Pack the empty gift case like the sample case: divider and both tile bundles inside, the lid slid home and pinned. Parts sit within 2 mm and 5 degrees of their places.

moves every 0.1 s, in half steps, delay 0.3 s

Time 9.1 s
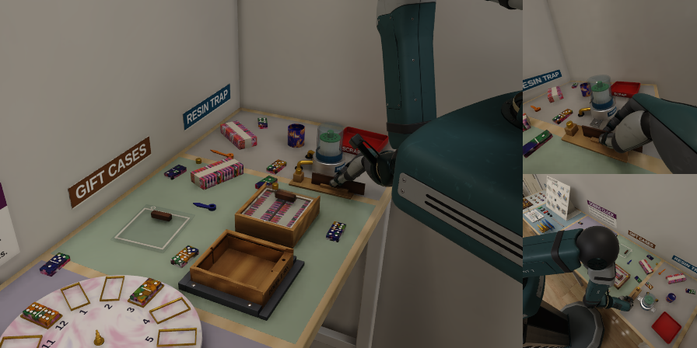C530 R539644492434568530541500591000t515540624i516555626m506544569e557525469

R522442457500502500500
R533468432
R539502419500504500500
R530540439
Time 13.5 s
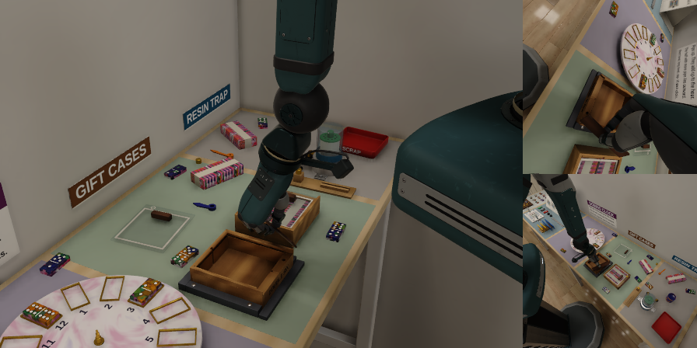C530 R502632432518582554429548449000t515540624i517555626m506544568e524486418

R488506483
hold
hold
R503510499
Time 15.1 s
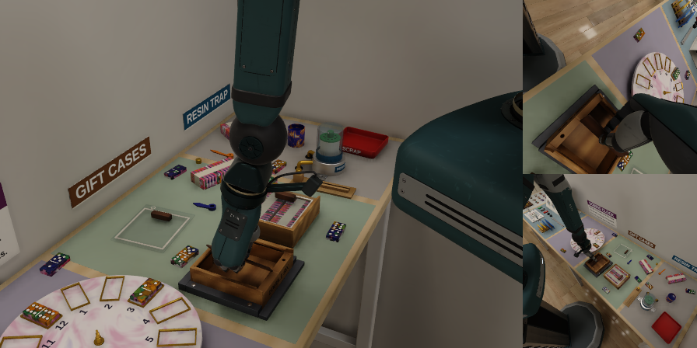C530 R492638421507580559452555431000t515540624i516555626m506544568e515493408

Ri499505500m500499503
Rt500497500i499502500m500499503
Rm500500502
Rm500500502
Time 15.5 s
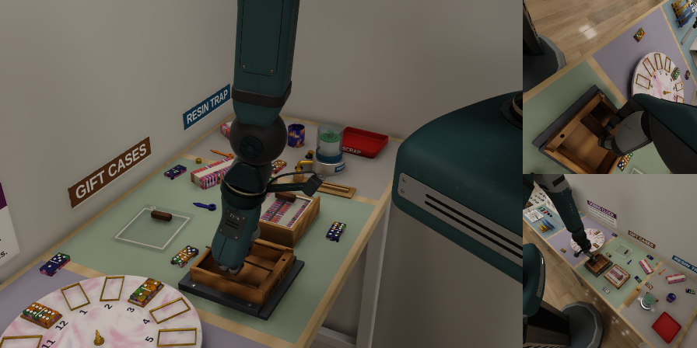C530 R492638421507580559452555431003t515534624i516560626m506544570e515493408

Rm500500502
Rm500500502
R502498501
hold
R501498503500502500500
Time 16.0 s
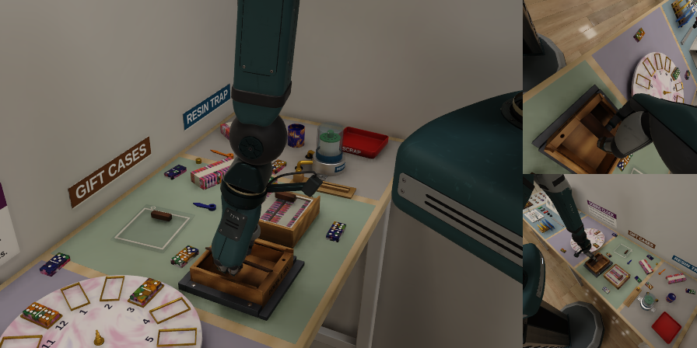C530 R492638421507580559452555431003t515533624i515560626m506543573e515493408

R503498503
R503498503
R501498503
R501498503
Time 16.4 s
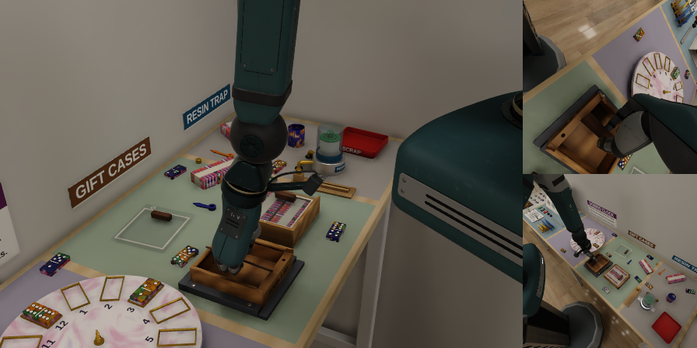C530 R493638422507580559452555432004t515533624i515560626m506543574e516492408

R503496503
R503494503
R502494505500498500500
R503496508
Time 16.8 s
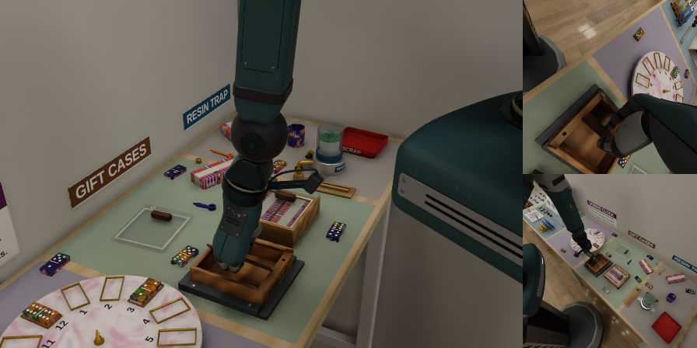C530 R493637422507580559452555432004t515533624i515560626m506543574e516492408

R503498508
R502498505500500500500
R503500503
R503500503
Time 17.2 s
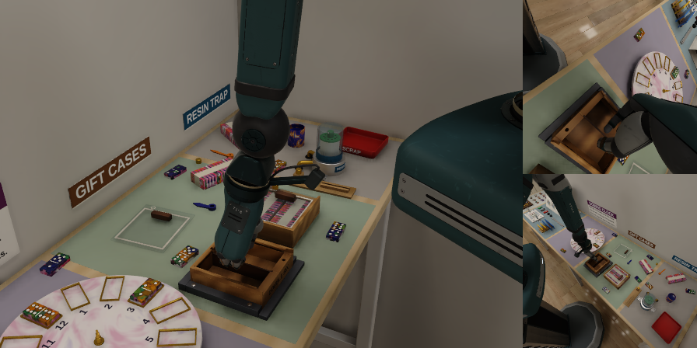C530 R493636424507580560452555432004t515533624i515560626m506543574e517491409

R502500505
hold
hold
hold
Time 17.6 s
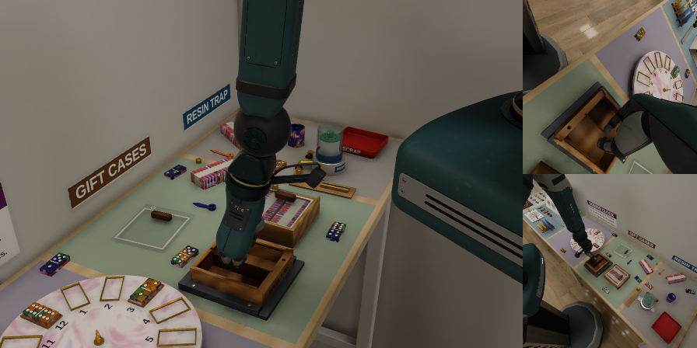C530 R494636425507580560452556432004t515533624i515560626m506543574e517491410

R498492495
R495482487
R486468472497500501500
R476456452
R469450438496502500500
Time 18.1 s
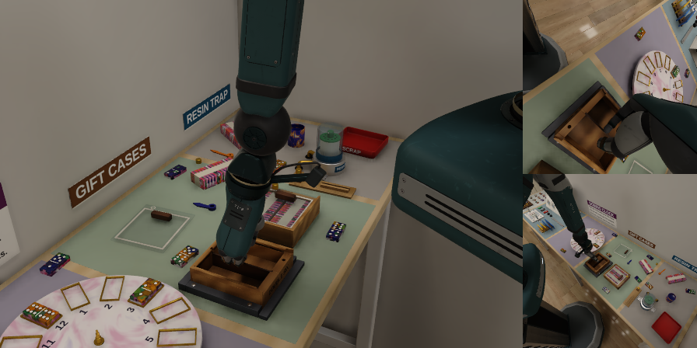C530 R493635424507580560452555432004t515533624i515560626m506543574e518489408

R466448434496502500500
R473460448496502500500
R487480475
hold
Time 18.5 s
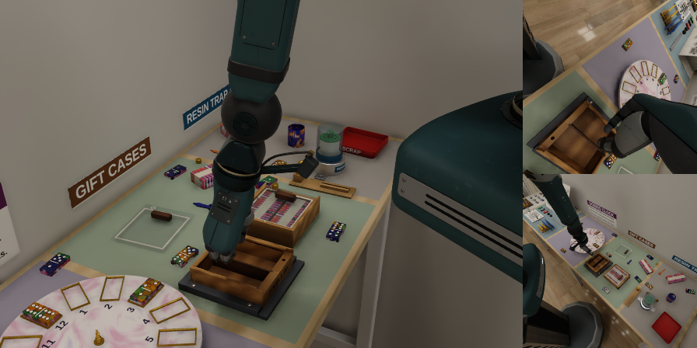C530 R488626413507581558452553430004t515533624i515560626m506543574e522482399

hold
hold
Rt500498501i500504500m500500501
Rt500482503i499522501m499502509
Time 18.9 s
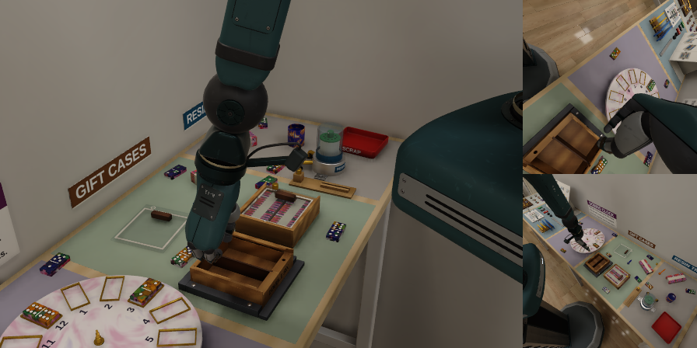C530 R486622408507582556451552430004t515533624i515560626m506543574e523480397

Rt500458499i500546495m498526534
Rt500442487i500558484m497565538
Rt498451482i503545482m499579522
Rt498470483i504524486m500558501
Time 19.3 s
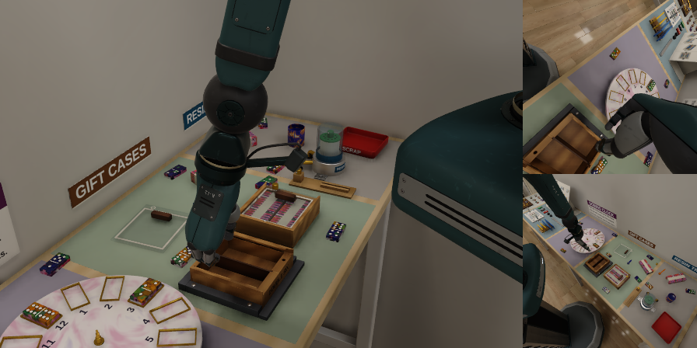C530 R486622408507582556451552430035t515515627i515583627m505547588e523480397

Rt501487489i504510493
Ri504504497m500511495
Rm500506497
R498502523498516504500t501507507i501488510m500491509
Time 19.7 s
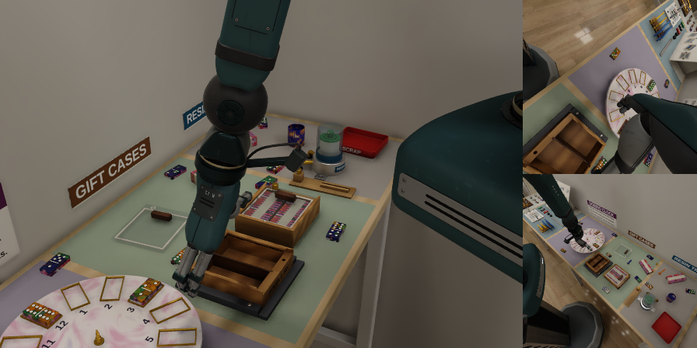C530 R486622408507582556451552430096t514466609i519628608m504624611e523480397

R491506568496544509500t500512510i500488510
R488510600492562514500i500487510m500488510
R487510611491566516500t500509505i500487508m500487508
R489508611493566516500t500505503i500487508m500487507
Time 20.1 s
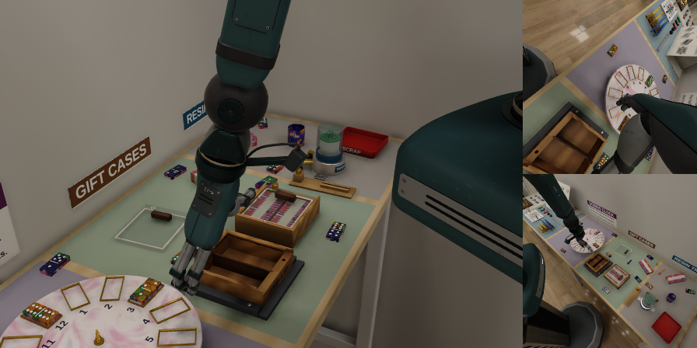C530 R485622414513584553439549438096t515470613i521621615m504621616e523481401

R489508611493564516500t500504502i500487506m500486504
R491508612492564518500t500503502i500488503m500487501
R491508612494562519500t500505503i500490501m500487500
R493510613494560519500t500508504i500487500m500487500
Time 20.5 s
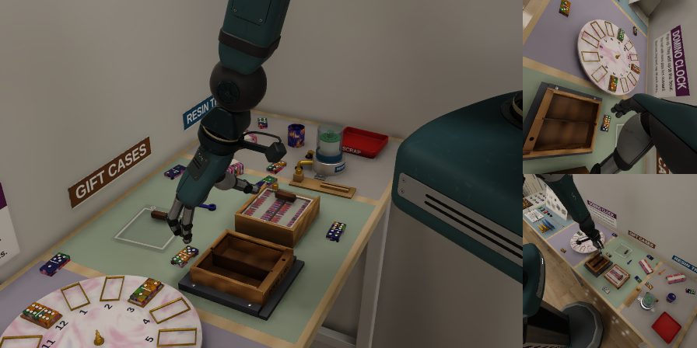C530 R482625437526589538411538473096t515479618i521606624m504606625e524485415

R493510613493560521500t500512504i500489500m500489500
R493510613493558521500t500513503i500494500m500495500
R493508613495554522500i500497500m500497500
R493508611495552522500t500514500i500498500
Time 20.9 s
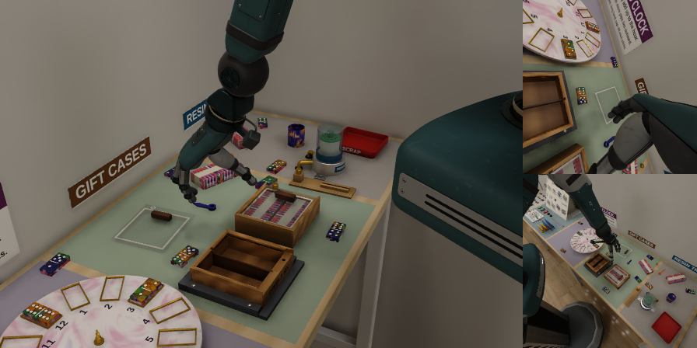C530 R480627460526594519404524515087t515488623i521590625m504589625e526490428

R496510610494552524500t500504501i500497500
R496510610496550524500t500503500i500496500m500498500
R495510608496548524500t500504500i501500500m500499500
R497520593495542522500t500503499i500501500
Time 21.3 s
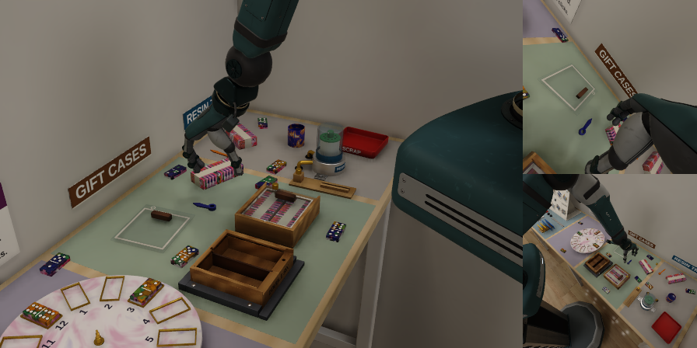C530 R478629483516599505415511551069t515502625i521586625m504587625e529498440

R498536572496532518500t500504500i500502500m500501500
R499534546499518513500t500501500i500499500m500499500
R500518520t500502500i500501500m500501500
R502504505502502501500
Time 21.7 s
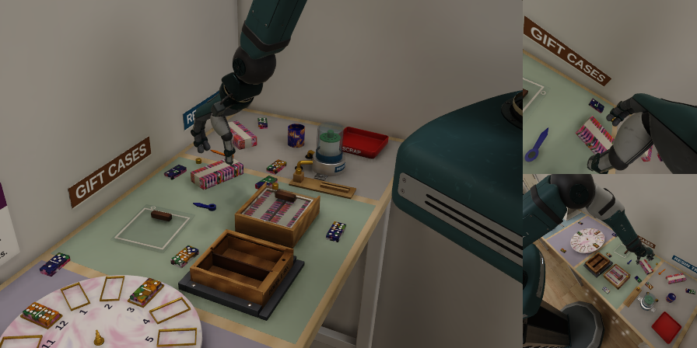C530 R476634503500600498434502575066t515505624i521586625m504586625e531508448

Ri500501500
hold
R500512500
R500534500
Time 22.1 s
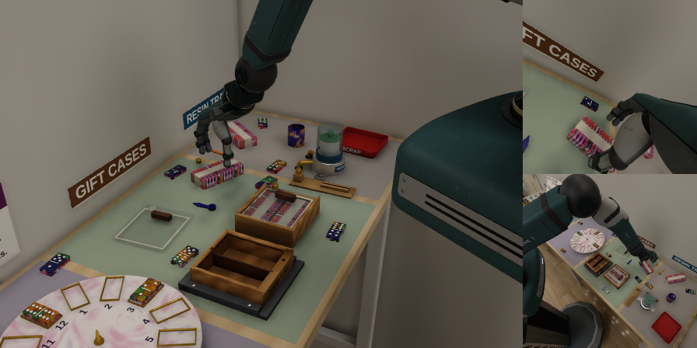C530 R476636505498600498436500577065t515507624i521586625m504587625e531511450

R502546501
R502542501
R502528501
hold
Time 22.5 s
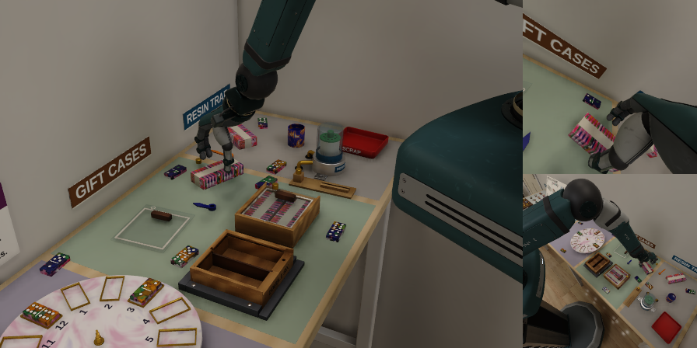C530 R476642506498600498436500577065t515507624i521586625m504587625e530516451

hold
Rt500505500i500495500m500495500
hold
Rt500505500i500495500m500495500
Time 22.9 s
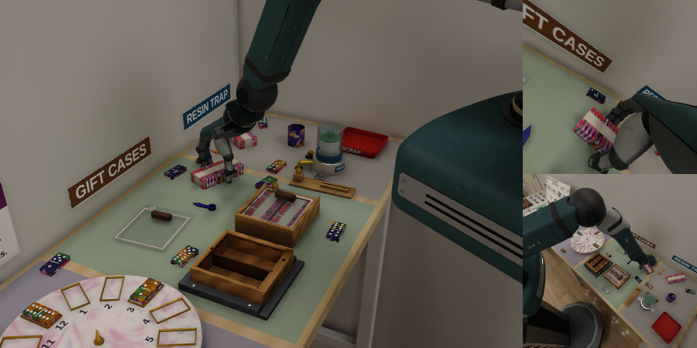C530 R476646506498600498436500577065t515507624i521586625m504587625e530519452

R500500500500500500500t500505500i500495500m500495500
Ri500495500m500495500
Rt500504500i500495500m500495500
Rt500504500i500495500m500495500
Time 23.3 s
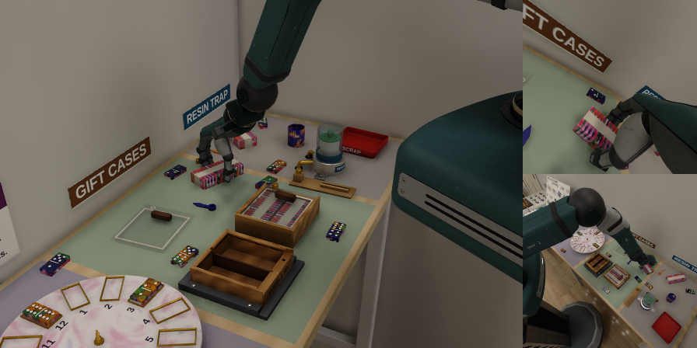C530 R476646506498600498436500577053t516513624i521580625m504581625e530519452

Rt500504500i500495500m500495500
Rt500501500i500499500m499500500
Rt500506499i500498499m500500499
Rt500509499i500497499m500499499
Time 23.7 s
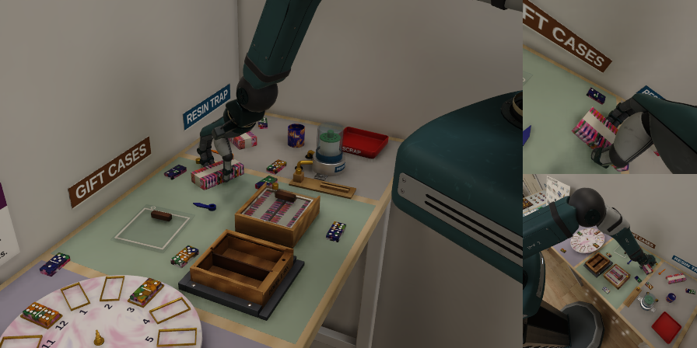C530 R476646506498600498436500577045t516515625i521575625m504575625e530519452

Rt500508499
Rt500508499i500494500m500497500
Rm500496500
hold
R501498498
R503494488
R505490478500498500500
R505496485
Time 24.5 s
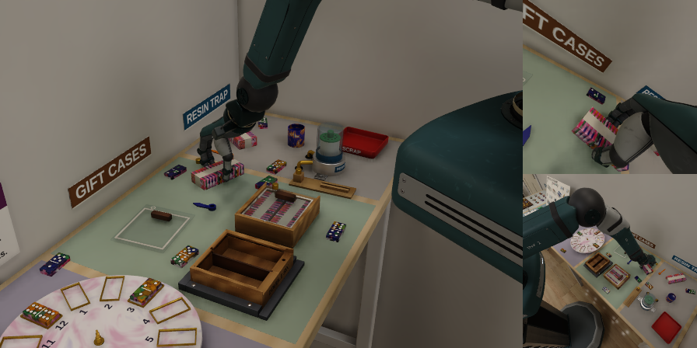C530 R476646506498600498436500577044t515516624i521575626m504576625e530519452

R502506495499502502500
R504508502492518512500
R505502502486534522500
R506500501483542527500
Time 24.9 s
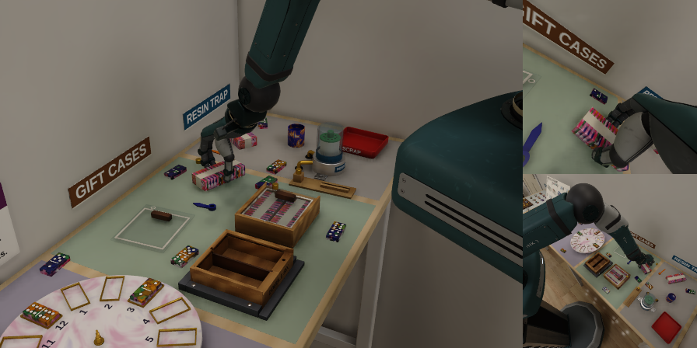C530 R477645503498600499436500576044t515516624i521575626m504576625e530517451

R505500502484542530500
R506502501486540531500
R507502499487540534500
R509502500491538535500
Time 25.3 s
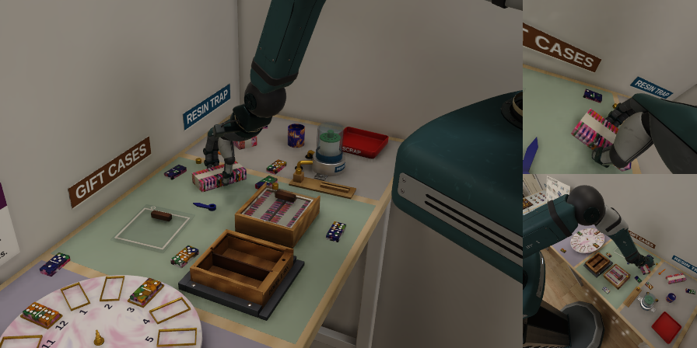C530 R478646503480598492457499590044t515516624i521575626m504576625e531518452

R509502500493536539500
R507504499496534542500
R506506496498530543500
R506506496501526547500t502508499i499495499
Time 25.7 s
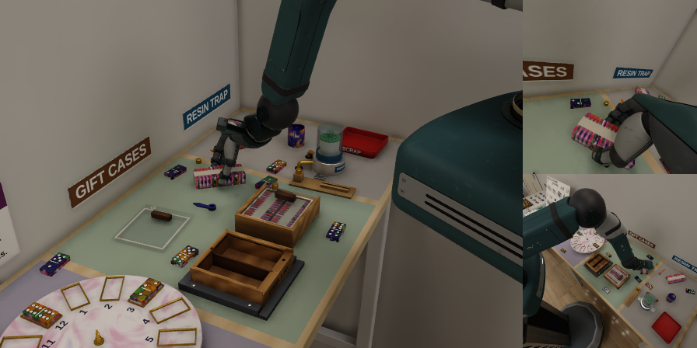C530 R478646503454588493485500599044t515516624i521575626m504576625e531520453

R506506496502522545500t501506499i499496499m500498499
R505506498500514529500t500502500i500499500m500499500
Rt500499500i501501500m500501500
Rt500497500i501503500m500504500
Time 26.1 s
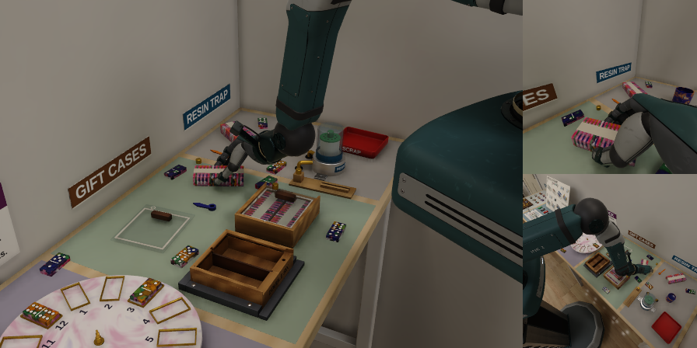C530 R478646503427568506507499600044t515516624i521575626m504576625e531529455

Rt500496500i500505500m500506500
R500502500500500500500t500493500i500509500m499510501
Rt500496500i500507500m499510501
Ri500504500m499509501
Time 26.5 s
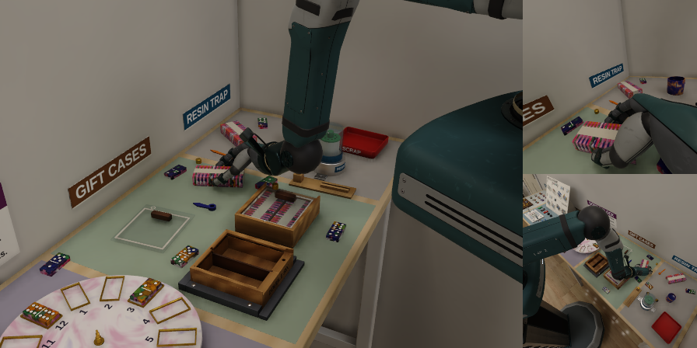C530 R479646503422561509511500599048t515514624i522577626m504577625e531530455

R498502499m499507500
hold
R498498499t500494500i499505500m499510500
R500486500t500483500i500517500m499522499
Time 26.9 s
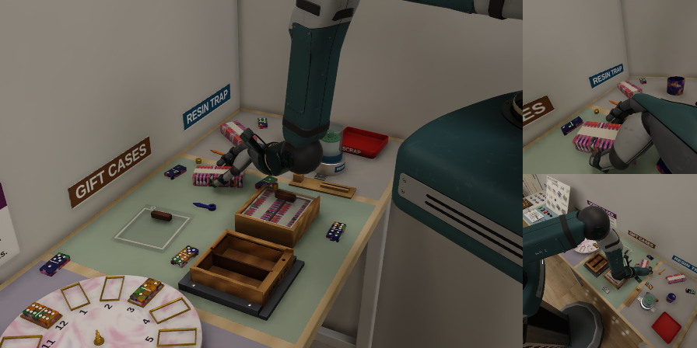C530 R479646503421561509512500599061t515509624i522585626m504585625e531530455

R499470502502498496500t500474496i500528494m499532493
R497458501511490485500t501478494i500521493m500519495
R496454500522478471500i500510495m501507497
R494468499531468457500t500494497i500505497m501498500
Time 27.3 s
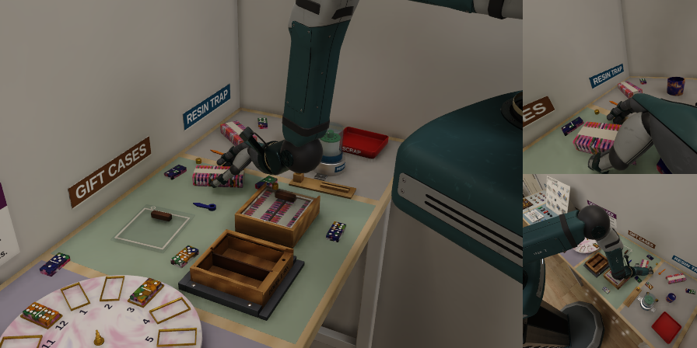C530 R479644503422562509511500599088t515497625i521598626m503603625e531527455

R492484499537460447500i500505497
R492494499539456443500i500505497
R492496499541454444500i500504497
R490498498541452444500i500504497
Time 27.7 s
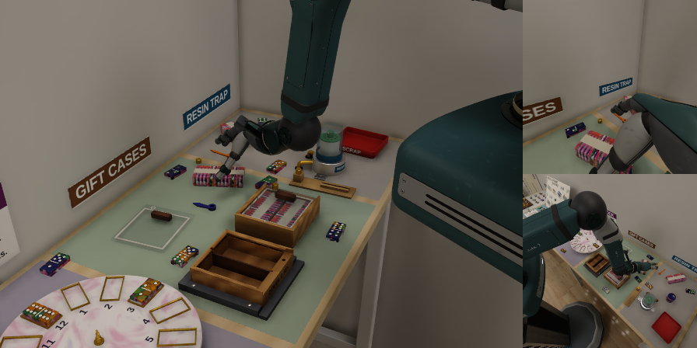C530 R479637503438578509490481598096t515480619i521609623m504615621e532518453

R490498498540452446500i500504497
R494502495540452446500i500504497
R494504495540450446500i500504497
R494502495541450448500
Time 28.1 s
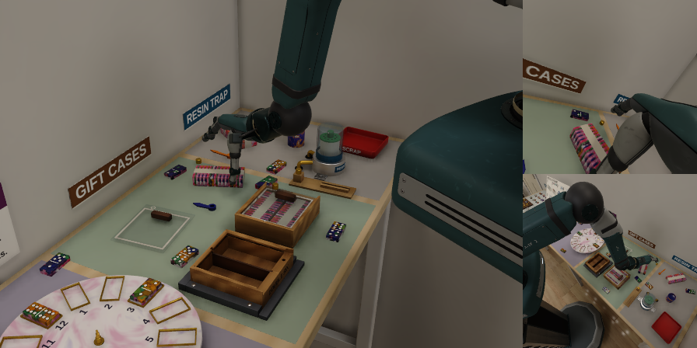C530 R478637503471594520447467578096t515480619i521610622m504615621e531514451

R494502495540448450500i501504497
R496504494540448450500i501504497
R498506495539450454500i500504497
R499504497524468471500i500504497
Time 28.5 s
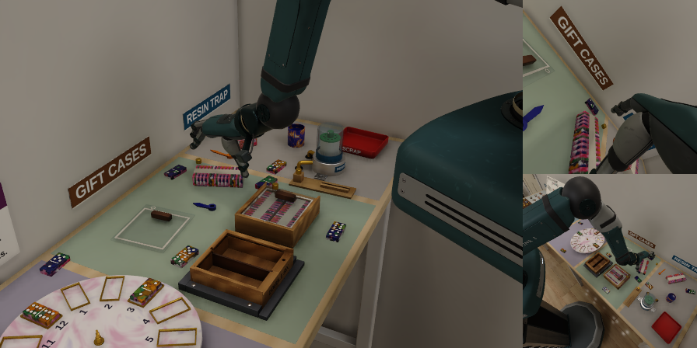C530 R478637503496590542412477542096t515480619i521610622m504615621e529513448

Ri500504497
R500500500501498498500i500504497
Ri500504497
Ri500504497
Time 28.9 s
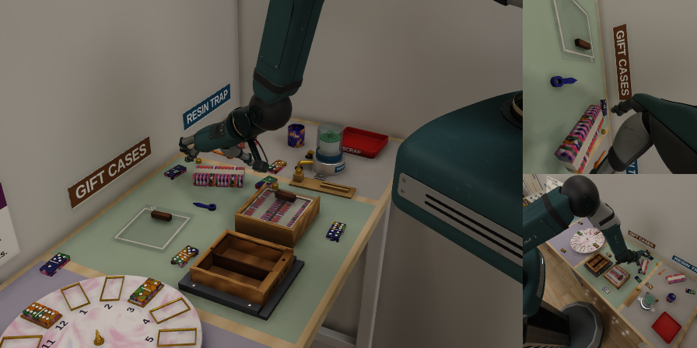C530 R477638503504578562401497511096t515480619i521610622m504615621e527513447

R500504500i501504497
R503522497503498499500i501504497
R504540495507496499500i500504497
R502544496506496501500i500504497
R499536497t500505503i500494502m500495503
